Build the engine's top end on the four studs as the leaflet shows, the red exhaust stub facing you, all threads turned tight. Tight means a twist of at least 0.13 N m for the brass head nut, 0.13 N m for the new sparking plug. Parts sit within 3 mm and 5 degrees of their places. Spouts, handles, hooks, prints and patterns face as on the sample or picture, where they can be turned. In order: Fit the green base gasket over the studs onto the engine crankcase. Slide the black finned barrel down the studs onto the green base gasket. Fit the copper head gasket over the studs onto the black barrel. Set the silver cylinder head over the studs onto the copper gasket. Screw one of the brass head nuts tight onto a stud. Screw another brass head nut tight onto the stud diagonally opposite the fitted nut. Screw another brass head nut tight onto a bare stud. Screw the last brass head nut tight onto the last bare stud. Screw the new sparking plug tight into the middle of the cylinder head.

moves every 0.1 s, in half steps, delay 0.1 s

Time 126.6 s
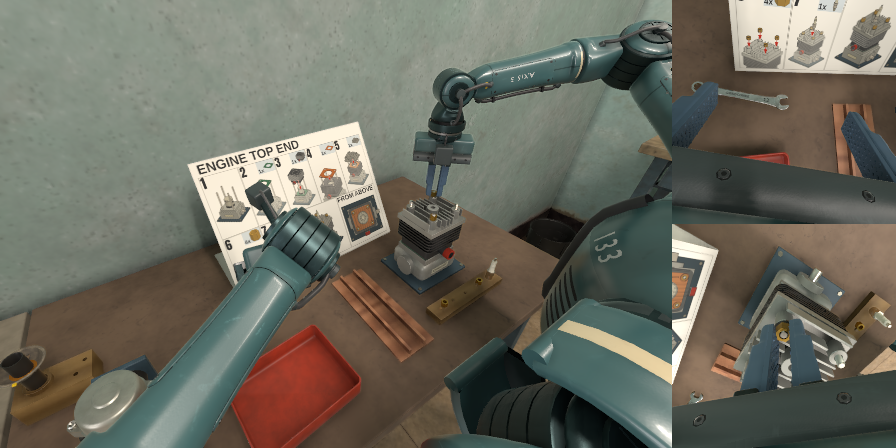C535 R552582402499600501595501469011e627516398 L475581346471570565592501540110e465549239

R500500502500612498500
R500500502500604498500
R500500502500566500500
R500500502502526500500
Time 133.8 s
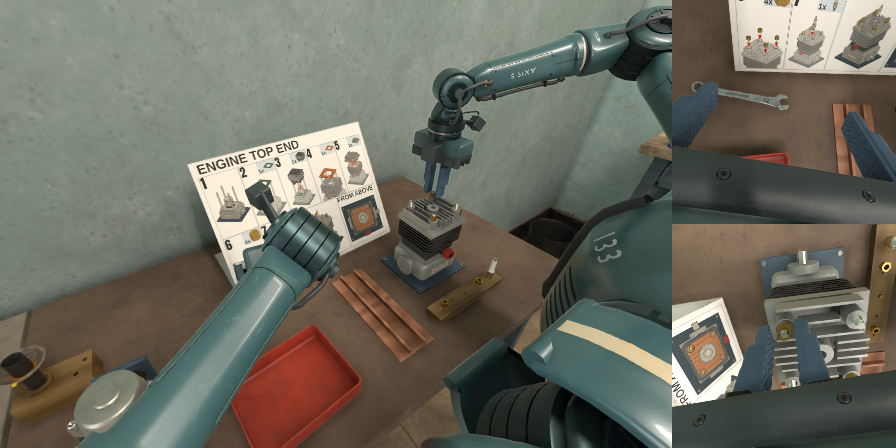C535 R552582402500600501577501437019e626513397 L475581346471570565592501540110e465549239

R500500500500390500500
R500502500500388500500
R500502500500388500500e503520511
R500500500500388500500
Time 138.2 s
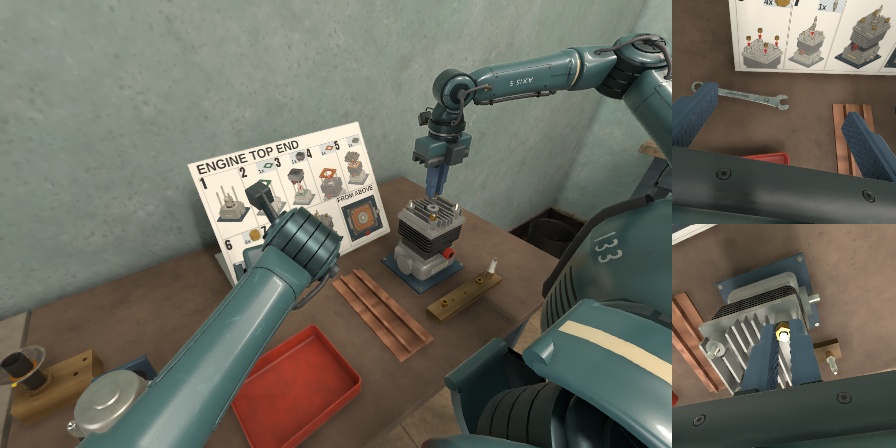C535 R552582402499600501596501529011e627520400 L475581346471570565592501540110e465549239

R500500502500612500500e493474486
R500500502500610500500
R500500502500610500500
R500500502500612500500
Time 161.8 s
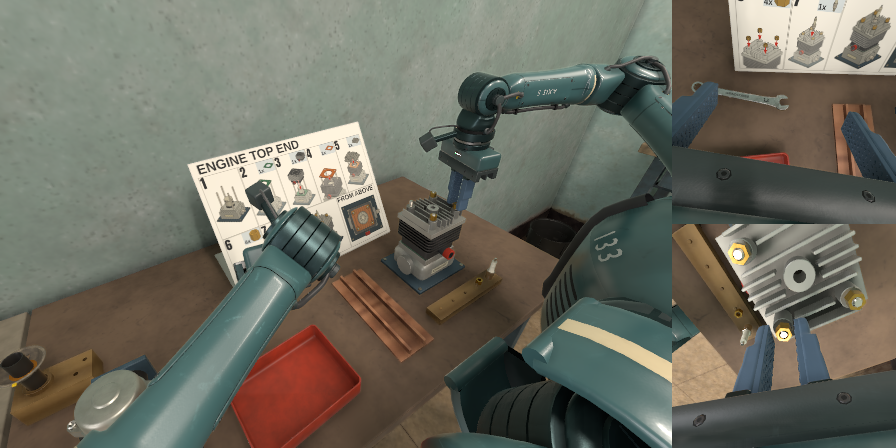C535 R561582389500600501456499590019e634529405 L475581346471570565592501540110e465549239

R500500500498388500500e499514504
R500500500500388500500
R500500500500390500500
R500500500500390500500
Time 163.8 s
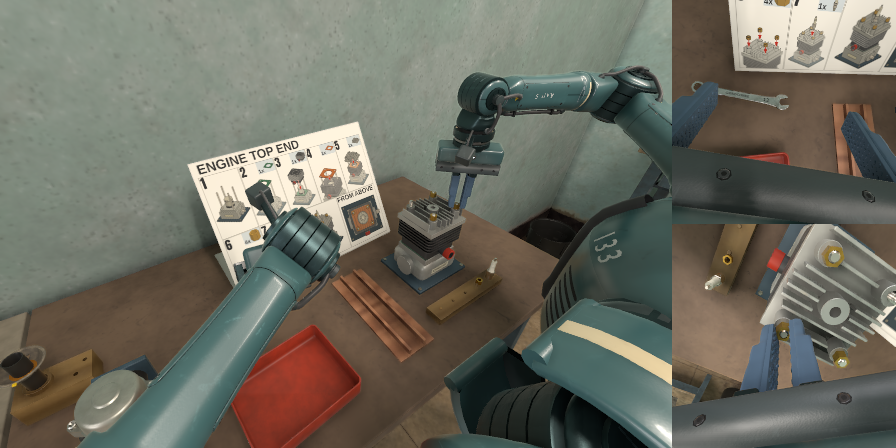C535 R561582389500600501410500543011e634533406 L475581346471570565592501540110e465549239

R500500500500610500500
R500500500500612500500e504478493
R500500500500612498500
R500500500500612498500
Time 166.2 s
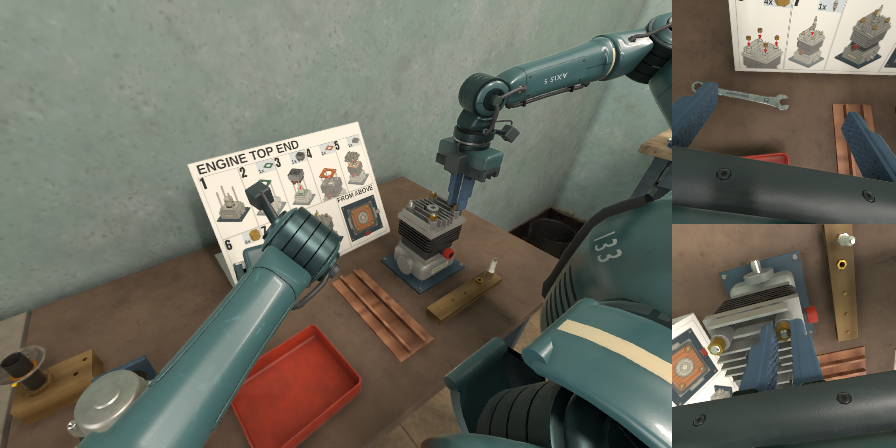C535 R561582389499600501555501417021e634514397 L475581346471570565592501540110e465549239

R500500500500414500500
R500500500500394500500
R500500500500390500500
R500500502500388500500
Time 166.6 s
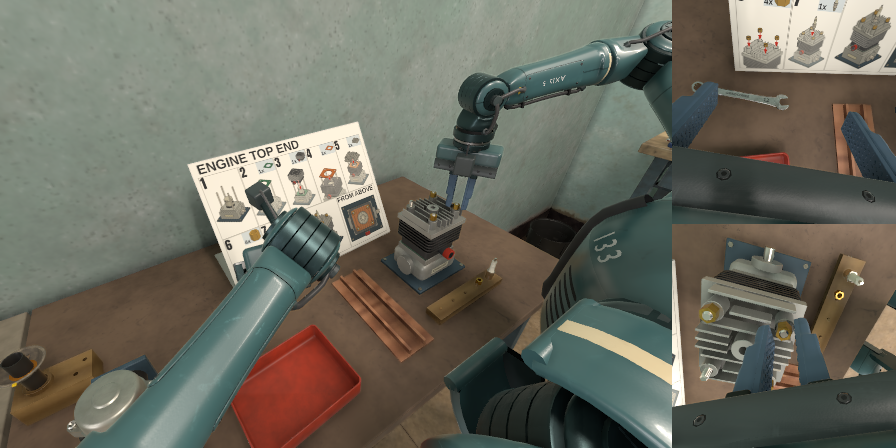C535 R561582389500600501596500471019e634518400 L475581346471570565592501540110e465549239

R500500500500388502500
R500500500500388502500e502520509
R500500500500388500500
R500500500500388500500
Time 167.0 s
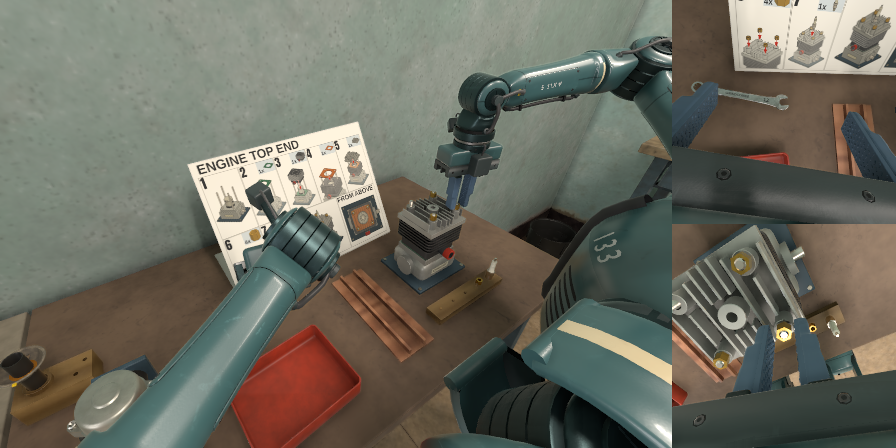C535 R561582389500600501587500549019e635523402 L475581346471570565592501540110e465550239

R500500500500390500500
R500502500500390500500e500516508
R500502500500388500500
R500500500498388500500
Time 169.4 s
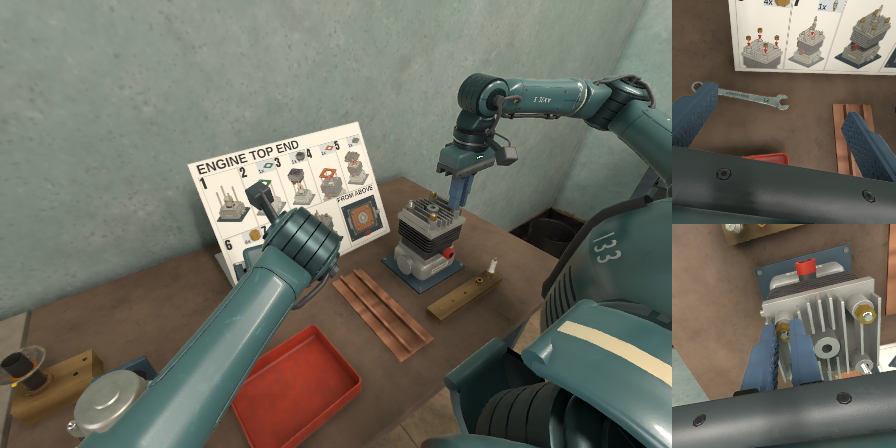C535 R561582389500600501407500464011e633537407 L475581346471570565592501540110e465550239

R500500500500612498500
R500500500500610498500
R500500500500610498500
R500500500500612500500
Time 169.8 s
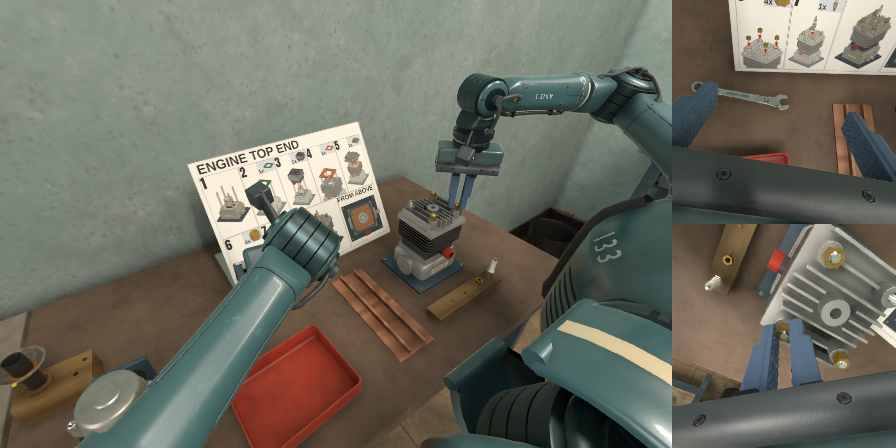C535 R561582389500600501409500542011e634533406 L475581346471570565592501540110e465549239

R500500500502612500500
R500500500502612499500e501480494
R500500500500612498500
R500500500500612500500
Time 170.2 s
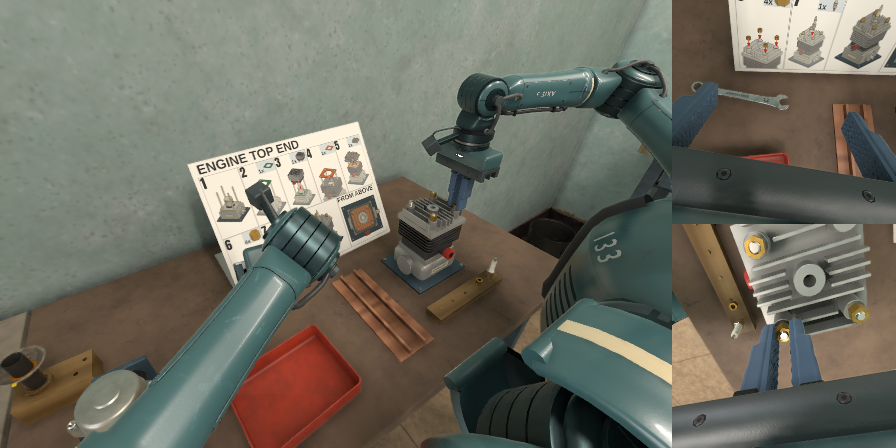C535 R561582389500600501459499591011e634531405 L475581346471570565592501540110e465549239

R500500500500610500500e502478492
R500500500500610500500
R500500500500612498500
R500500500500612498500
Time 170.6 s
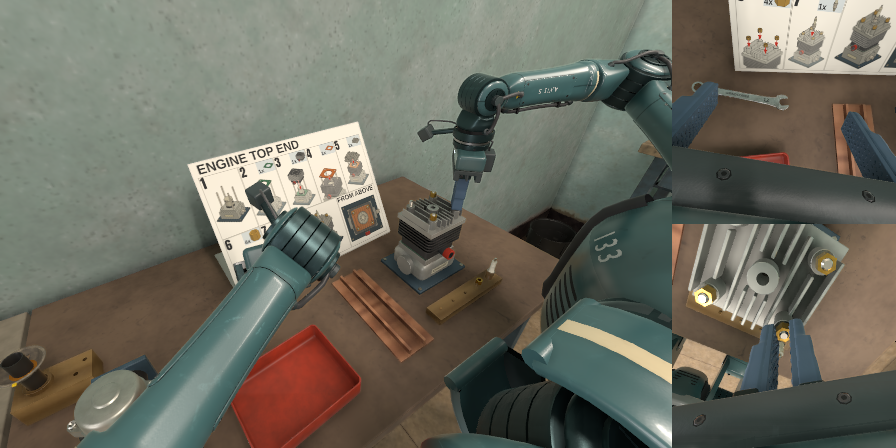C535 R561582389500600500546500589011e635526404 L475581346471570565592501540110e465549239

R500500500500612498500e501476490
R500500500502612500500
R500500500502610500500
R500500500500610498500
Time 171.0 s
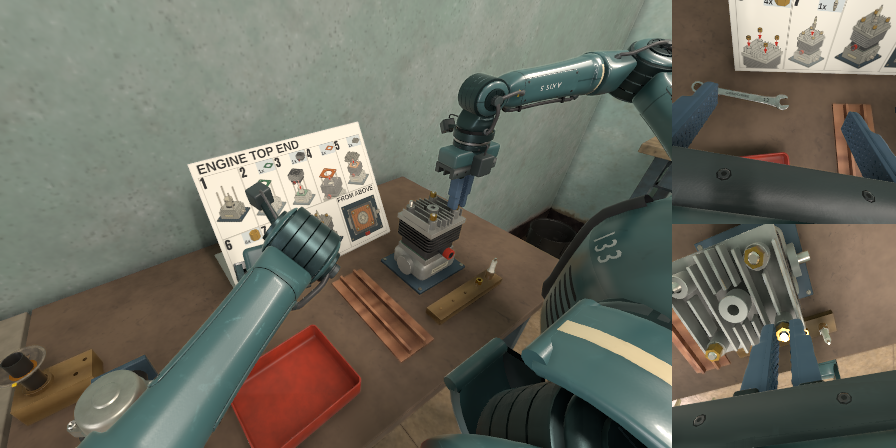C535 R561582389499600501596501528011e635522402 L475581346471570565592501540110e465550239

R500500500500612498500
R500500500500612500500e497474487
R500500500500612500500
R500500500500612500500
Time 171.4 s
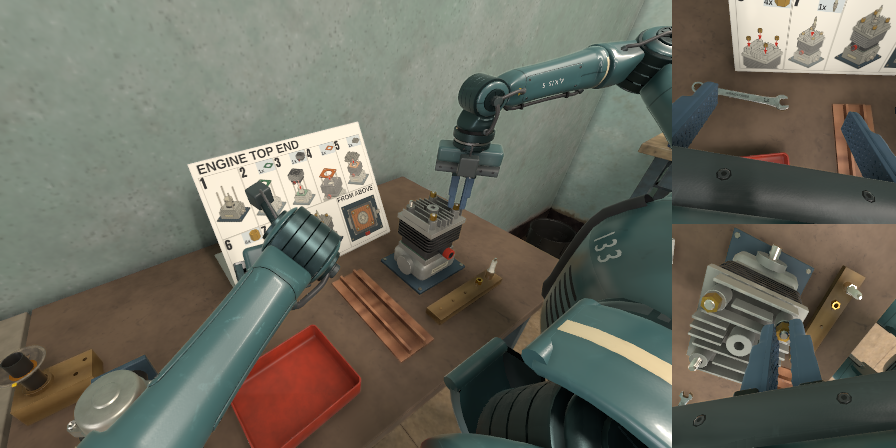C535 R561582389499600501587501450011e635517399 L475581346471570565592501540110e465549239

R500500500500604500500
R498500500500566500500
hold
R498500500500504500500
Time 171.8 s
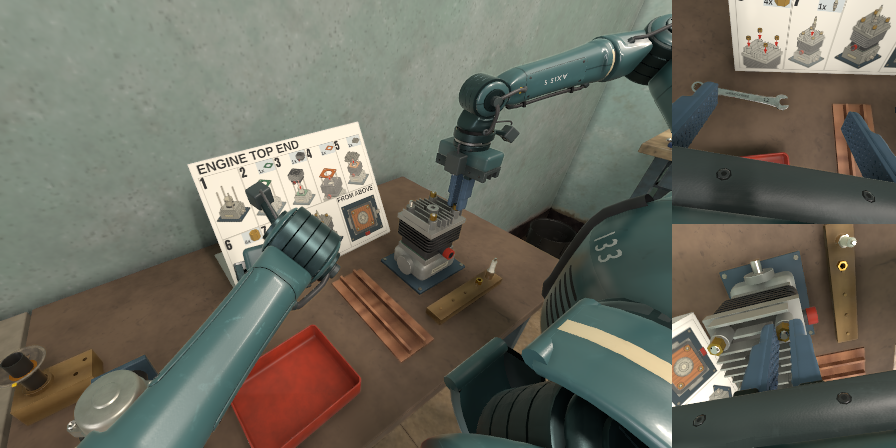C535 R561582389499600501552501415011e634514398 L475581346471570565592501540110e465549239

hold
hold
R500500500500496500510
R498500500500488500508
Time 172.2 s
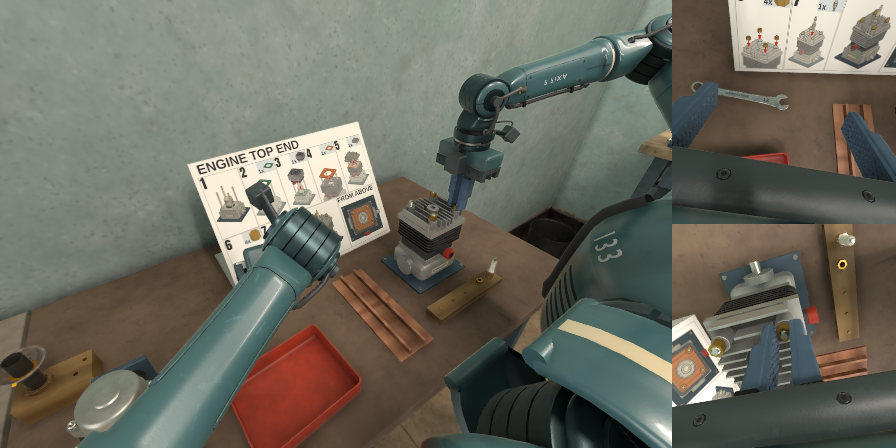C535 R561582389499600501553501415012e634514398 L475581346471570565592501540110e465549239

R498500500500458500500e500504502
R500502500500424500500
R502500500500408500500
R500500500500404500500
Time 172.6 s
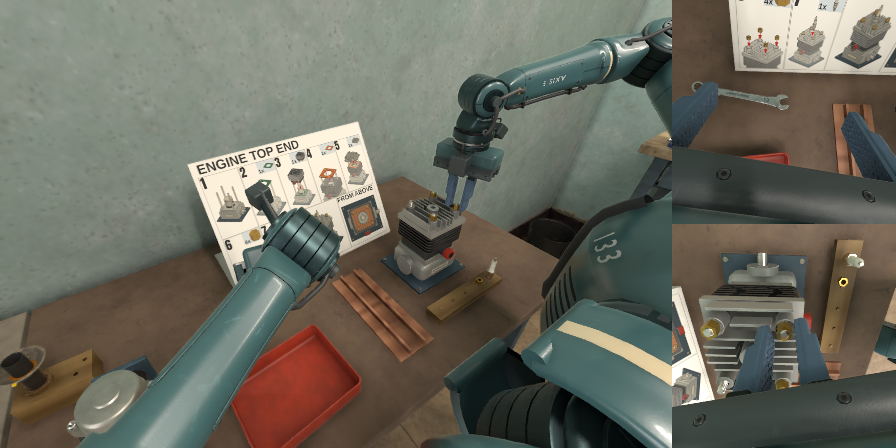C535 R561582389499600501580501440019e634515398 L475581346471570565592501540110e465550239

R500500500500404500500
R500500500500404500500
R500500502500404500500e502516509
R500500500500404500500
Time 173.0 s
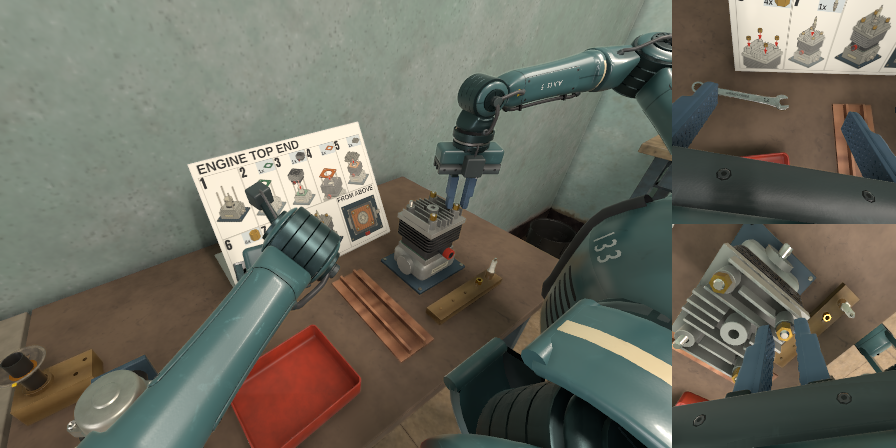C535 R561582389500600501599500514019e634521401 L475581346471570565592501540110e465549239

R500500500500404502500
R500502500500402500500
R500500500500402500500e499514506
R500500500500410500487
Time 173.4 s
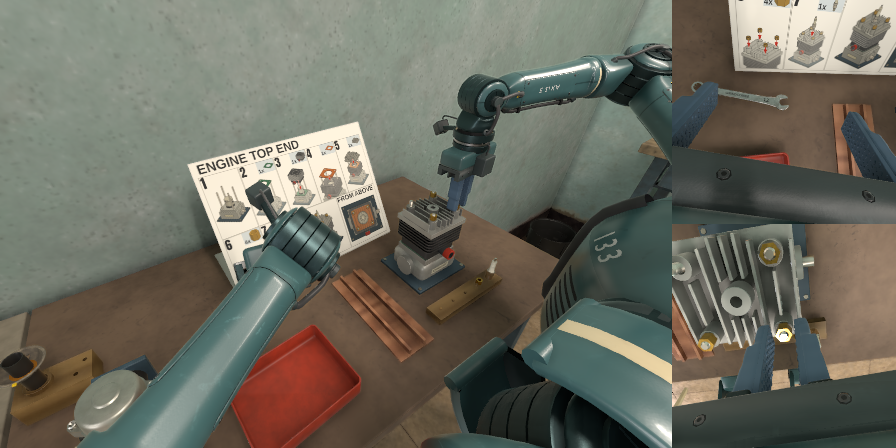C535 R561582389500600501573500568019e635524403 L475581346471570565592501540110e465549239

R502500500500446500500
R500500500500490500500
R500500500500544500500
R500500500500588500500
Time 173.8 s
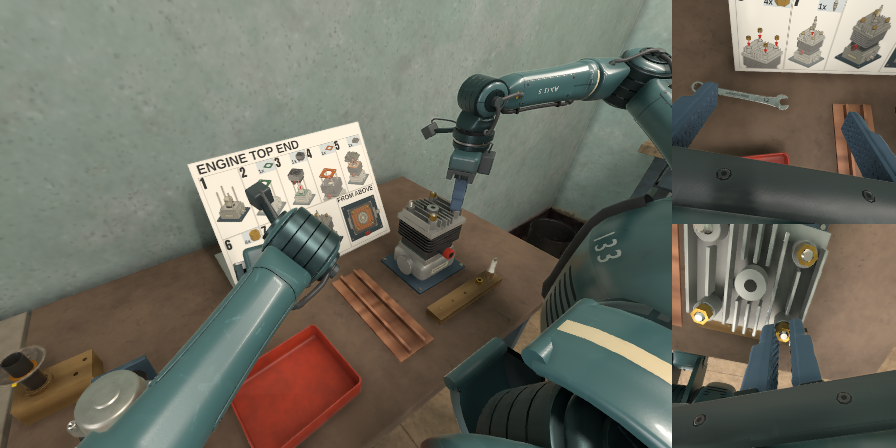C535 R561582389500600501558499581011e634526403 L475581346471570565592501540110e465549239

R500500500500608500500e501478490
R500500500500612500500
R500500500500612500500
R500500500500606500500
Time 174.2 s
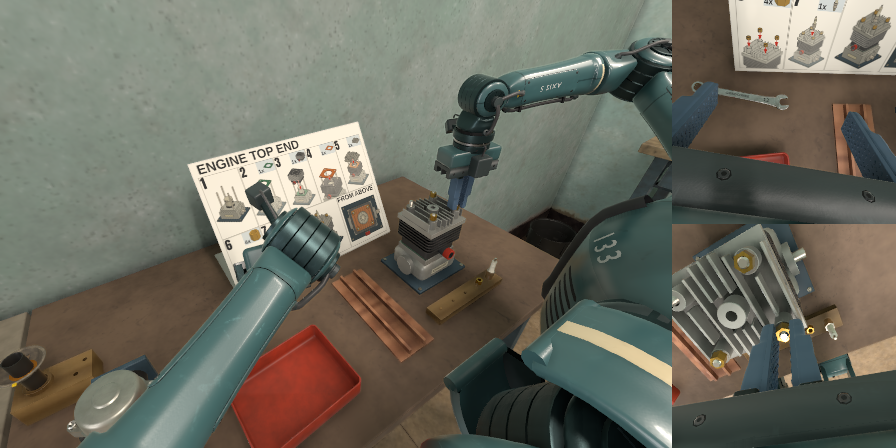C535 R561583389499600501599501516011e635521401 L475581346471570565592501540110e465550239

R500500500500568500500
R500500500500528500500
hold
hold
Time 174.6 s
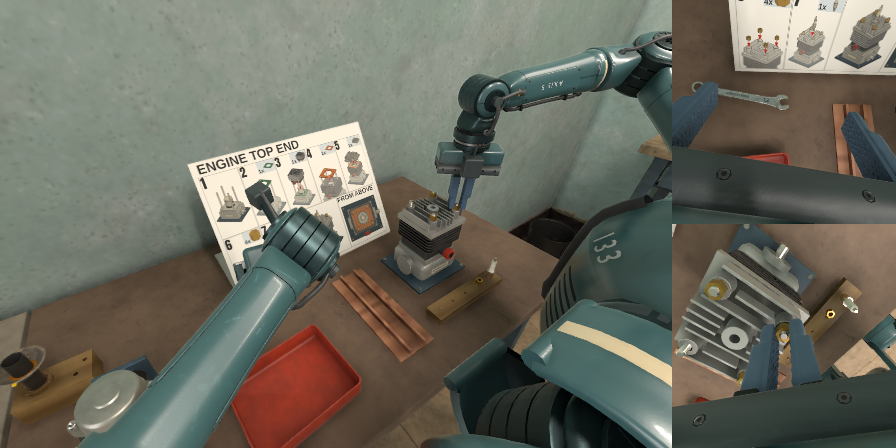C535 R561583389499600501599501487011e635520401 L475581346471570565592501540110e465550239

R500500500500502500511
hold
hold
hold
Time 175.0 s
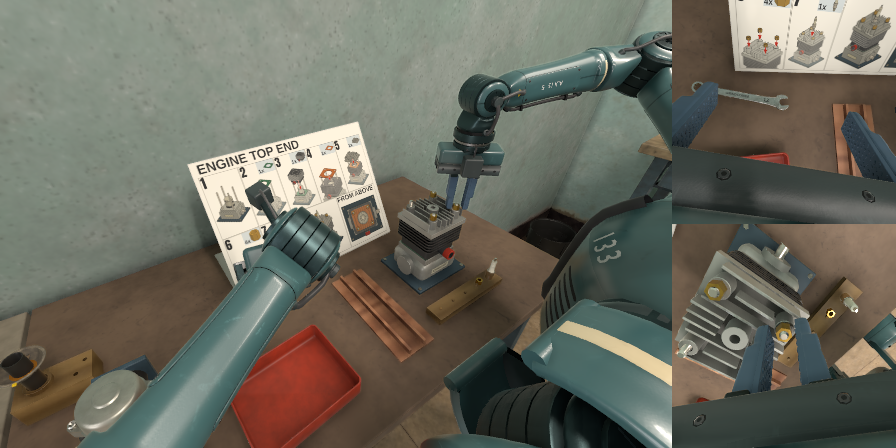C535 R561583389499600501599501486022e635520401 L475581346471570565592501540110e465550239

R500498500
R500490500
R500480500
R503468495500494500500
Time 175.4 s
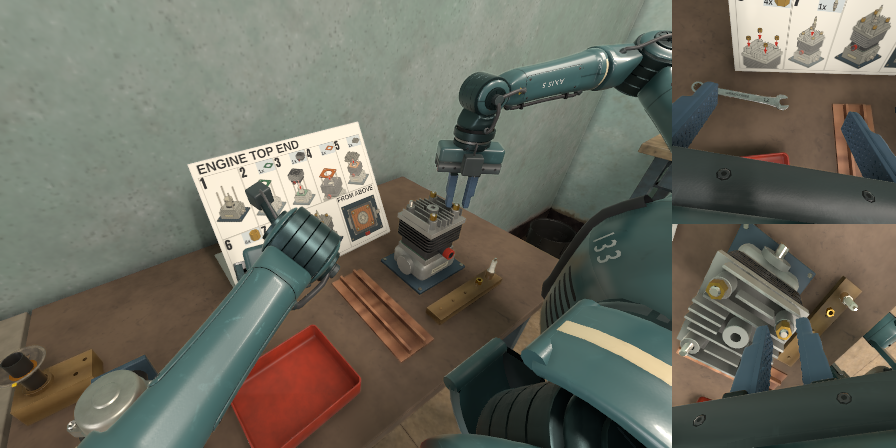C535 R561580389499600501599501486022e635519400 L475581346471570565592501540110e465550239

R509464488500484500500e509482490
R516478479500460500500
R521498474500438500500
R522508473498426500500
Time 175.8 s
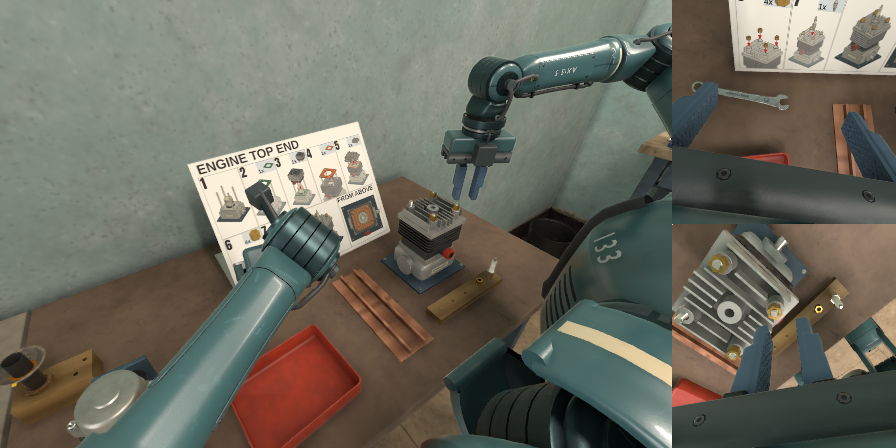C535 R563576385499600501600501506022e637517399 L475581346471570565592501540110e465550239

R521508474500424500500
R521508474500424500500
R519508476500424500500
R516508477498422500500e507512506
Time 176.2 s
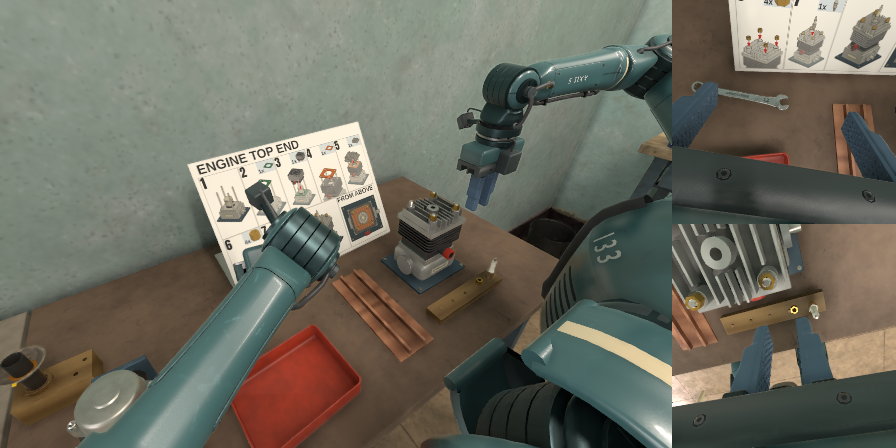C535 R568578379499600501578500563022e640522401 L475581346471570565592501540110e465550239

R516508479500424500500e505510503
R515510481500424500500e505514505
R515512483500424500500e504518507
R515514483498422500500e502518507
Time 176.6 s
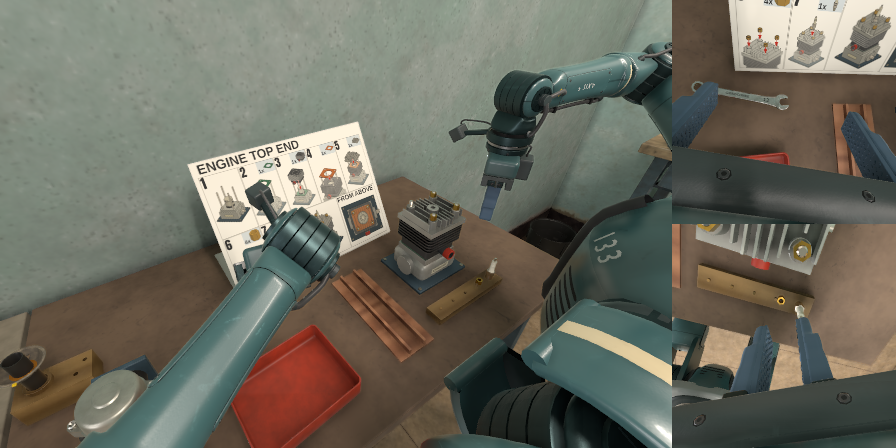C535 R571580376500600501533499595022e641525403 L475581346471570565592501540110e465549239

R513518483498422500500
R512520487500424500500
R509520490500424500500
R509522490500424500500
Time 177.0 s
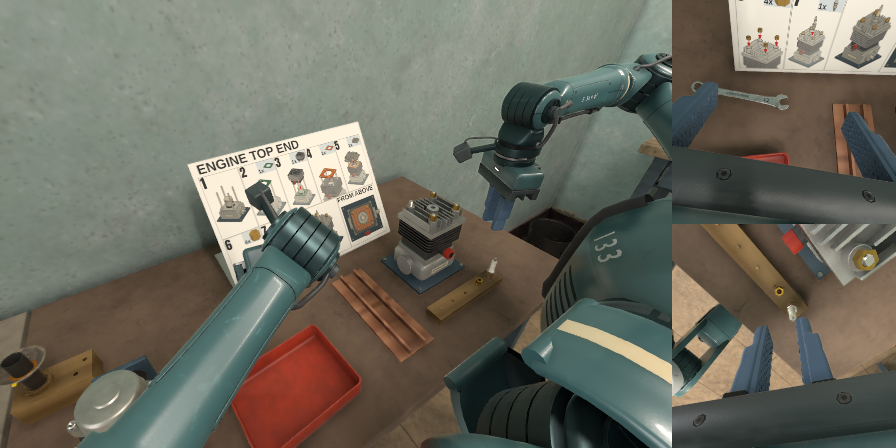C535 R574583373500600501484499599022e642528404 L475581346471570565592501540110e465549239

R506524491500424500500e500520506
R506526493500424500500e500518506
R503526495498422500500e498524508
R501526496498422500500e498524508
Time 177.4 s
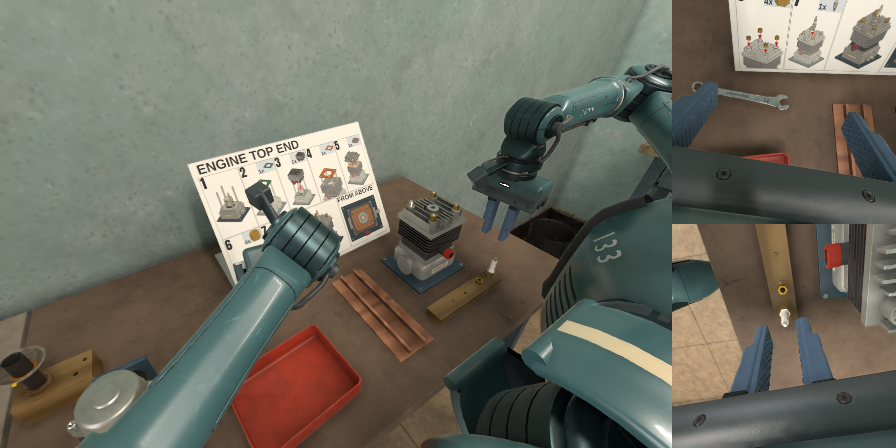C535 R575588371500600501434499575022e641533405 L475581346471570565592501540110e465549239

R500528498498424500500e497522505
R500530500500424502500
R500532500500424502500
R500534500500424500500
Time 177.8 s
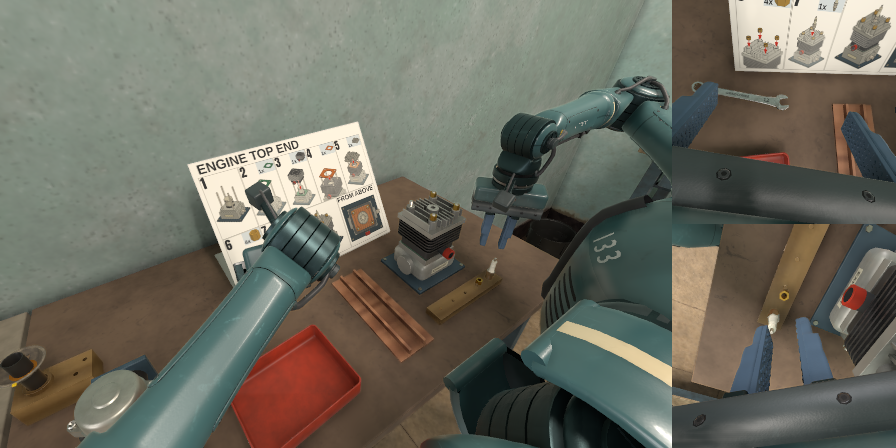C535 R575595371500600501403499522022e641540407 L475581346471570565592501540110e465550239

R500534500500426500500
R500534500500436500500
R502534500500448500500e498514501
R500530500500470500500
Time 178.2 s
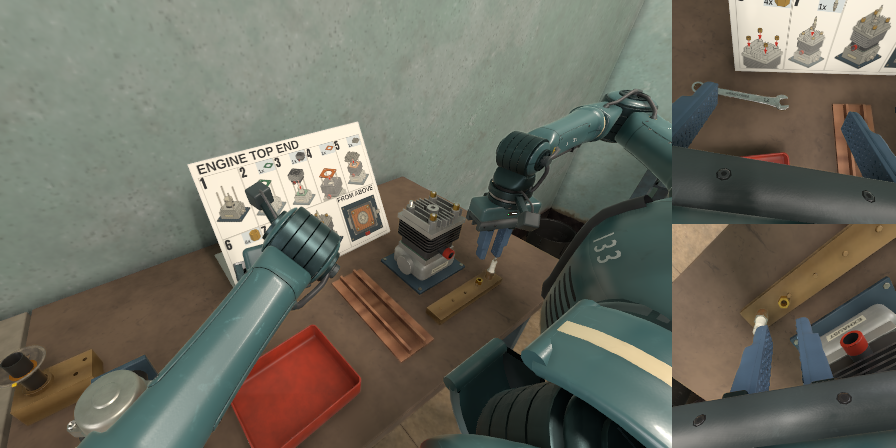C535 R575603371500600501403500476022e640545408 L475581346471570565592501540110e465550239

R500524500
hold
hold
R500500500500500500500
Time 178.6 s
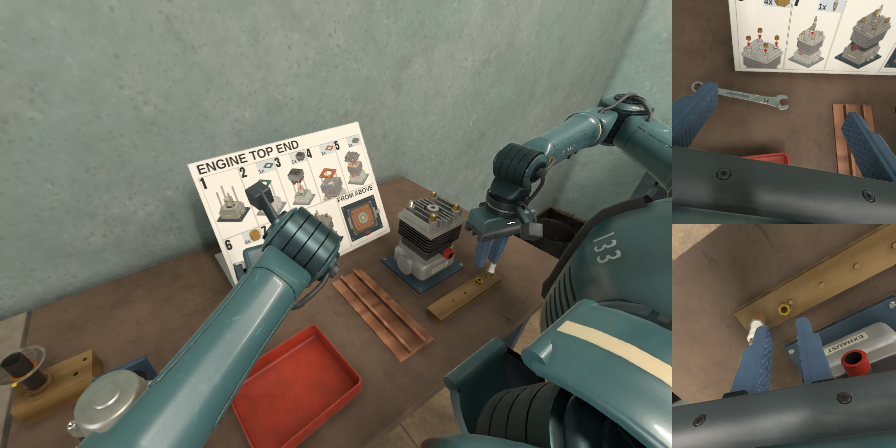C535 R575606371500600501404500471022e640546408 L475581346471570565592501540110e465550239

hold
R500500500500498500500
R500502500500492500500
R500506500500482500500
R500514500500466500500
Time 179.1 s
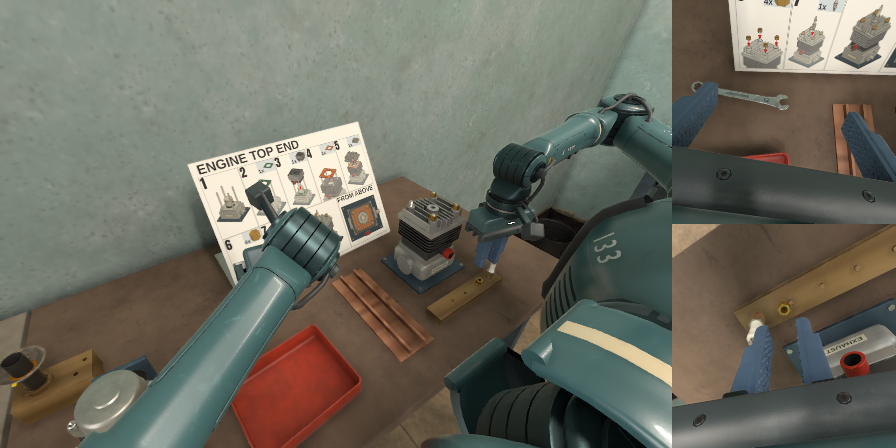C535 R575606371500600501406500465022e640547408 L475581346471570565592501540110e465550239

R500518500500450500500
R500524500500434502500
R500528500500422502500
R500528500500418500500e500510502
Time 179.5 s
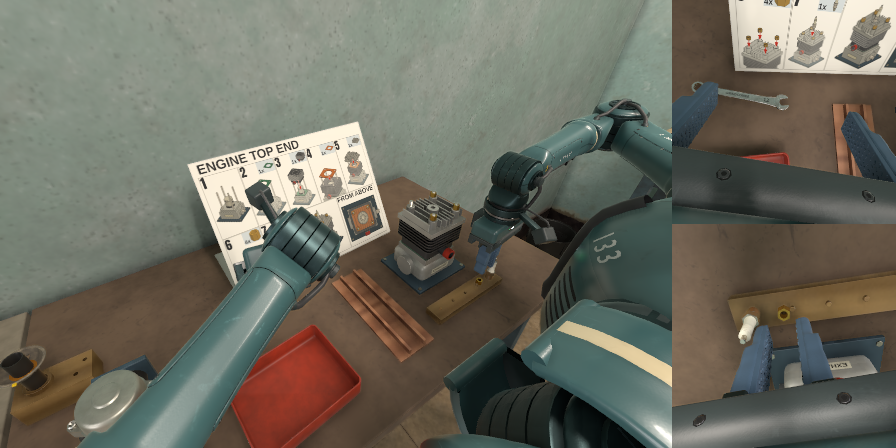C535 R575611371499600501431500428022e640550408 L475581346471570565592501540110e465550239

R500528500500420500500e498506501
R500526500500434500500
R500526498500450500500
R500526500500470500500
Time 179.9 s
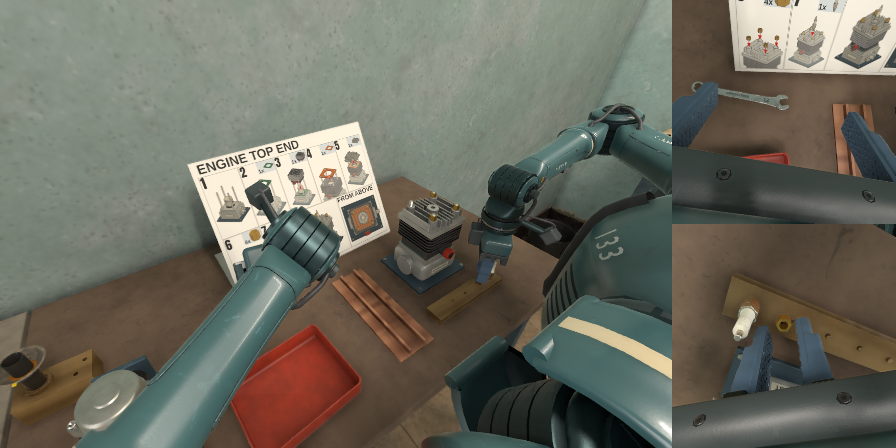C535 R575617371499600501473501404022e639552409 L475581346471570565592501540110e465549239

R500522500500488502486
R500514500
hold
hold
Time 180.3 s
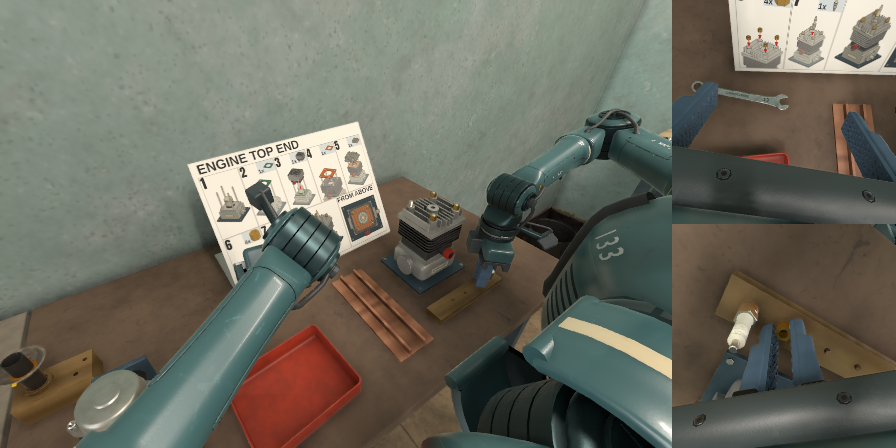C535 R575620371498600501478500402012e639554409 L475581346471570565592501540110e465549239

hold
R500502502502502499496
hold
R500502502500500500500
hold
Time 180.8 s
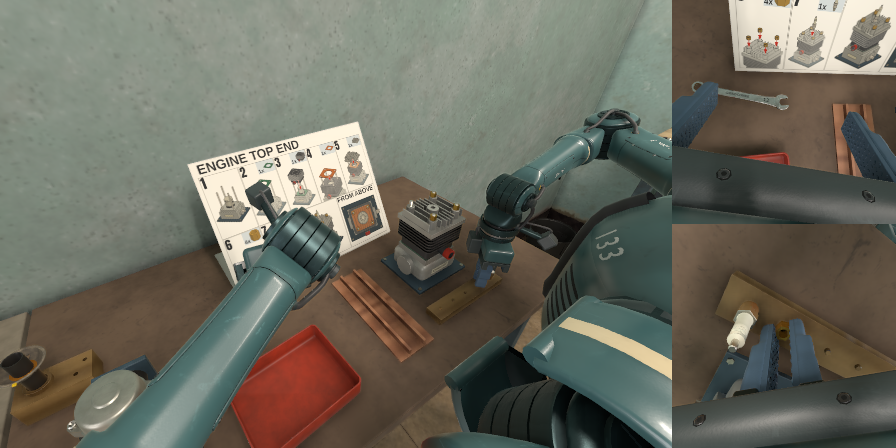C535 R575620371499600501478501402012e639554409 L475581346471570565592501540110e465549239

hold
R500492500
R500478500
R500452500
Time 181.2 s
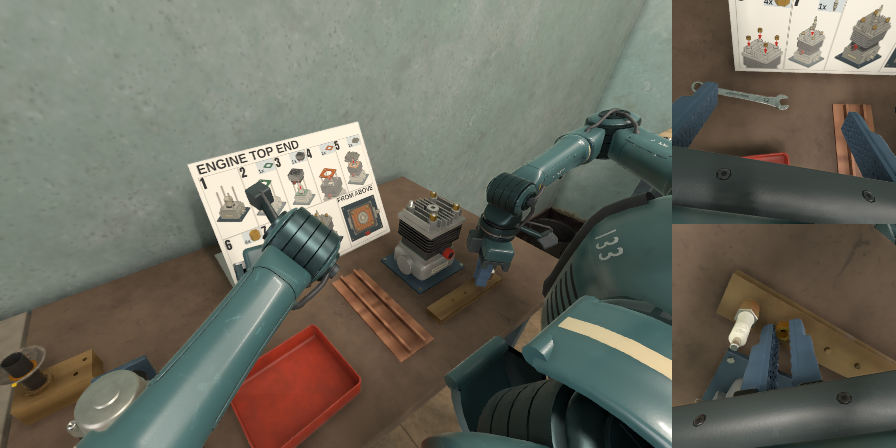C535 R575618371499600501478501402011e639553409 L475581346471570565592501540110e465549239

R500430502
R500408502
R498394501
R491388504e498442491
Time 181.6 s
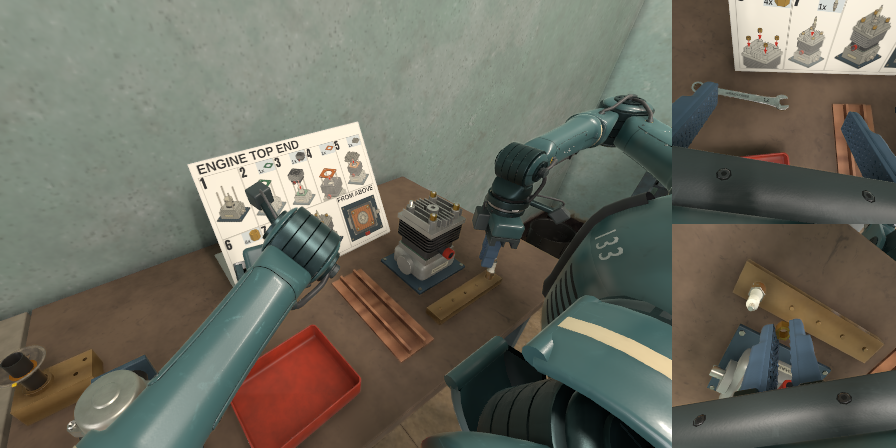C535 R575603371498600501478501402011e640547408 L475581346471570565592501540110e465549239

R481392510500498500500e490442489
R461404523e474448489
R439420536500498498500
R420444546
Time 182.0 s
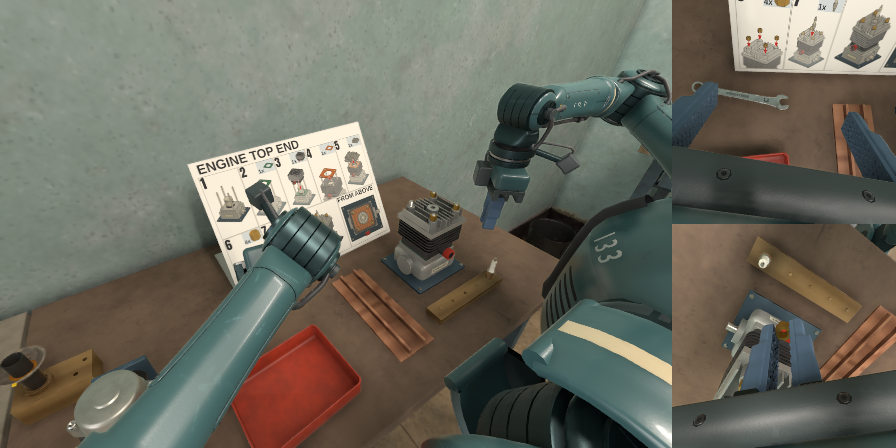C535 R567579375499600501479501402011e636533406 L475581346471570565592501540110e465550239

R410468551500498500500
R405484556
R405492556
R415496550
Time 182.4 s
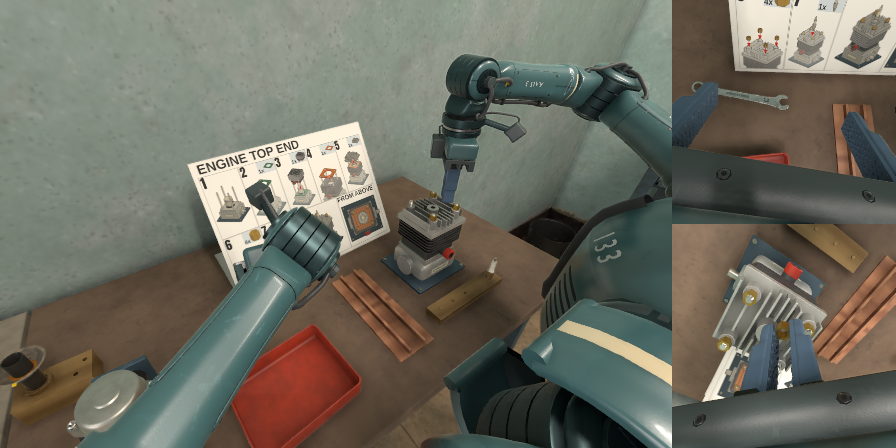C535 R548574386500600501480500402011e620532404 L475581346471570565592501540110e465549239

R431500542502498500500e444496486
R456508528
R478514513
R495514505
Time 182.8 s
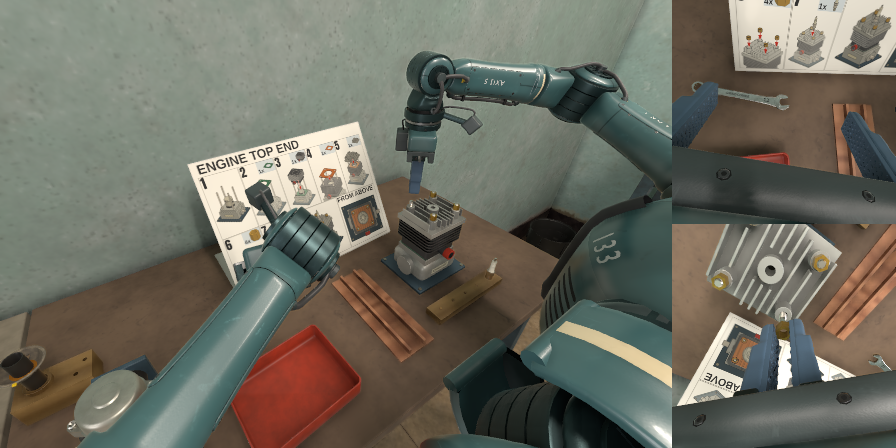C535 R538575392500600501481501402011e611532402 L475581346471570565592501540110e465550239

hold
hold
hold
R500508500
R500516500
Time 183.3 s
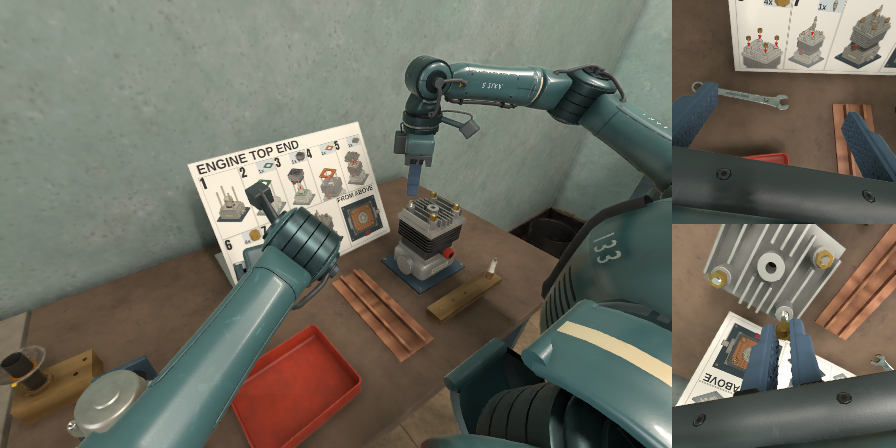C535 R538575392499600501481501402011e611533402 L475581346471570565592501540110e465550239

R500518500
R500516500
R500514500
R500510500500500502500
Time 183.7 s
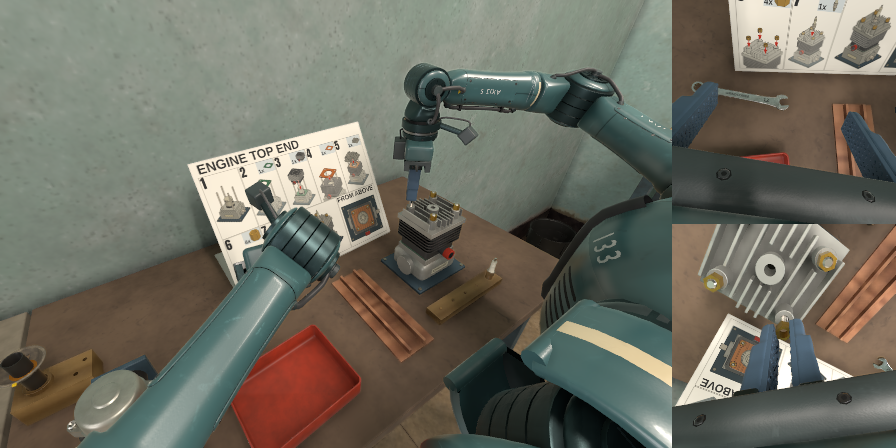C535 R538579392500600501481501402011e612535403 L475581346471570565592501540110e465550239

hold
hold
hold
R500504500
R500508500500508500500
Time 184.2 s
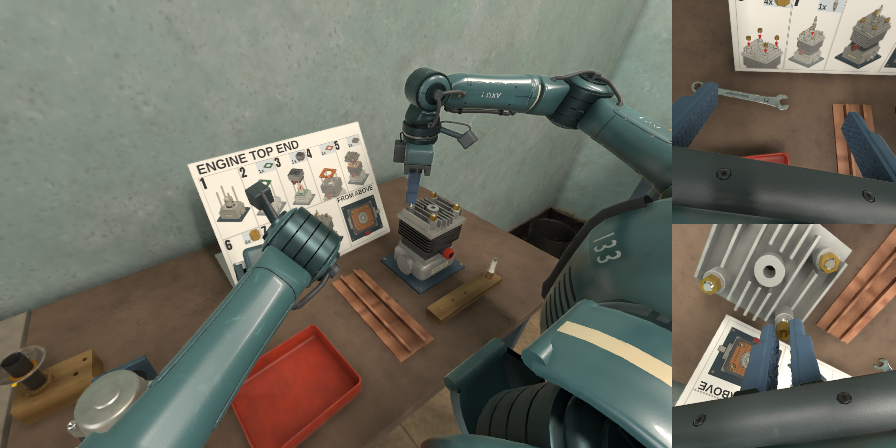C535 R538580392499600501481501402011e612535403 L475581346471570565592501540110e465550239

R500506500500546500500
R500502500500586500500
R500500500500606500500
R500500498498610500500e501482496
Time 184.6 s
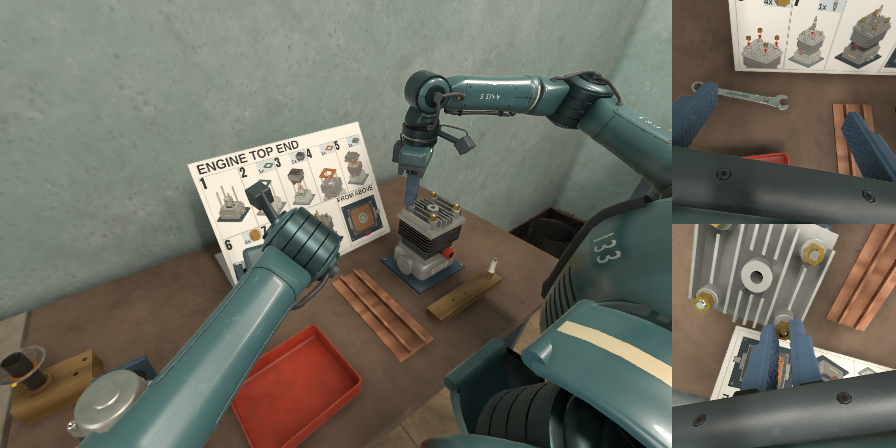C535 R538581393499600502443500418011e612534403 L475581346471570565592501540110e465550239

R500500498498610500500
R499498498498612500500
R499498498498612500500
R499498498500612500500
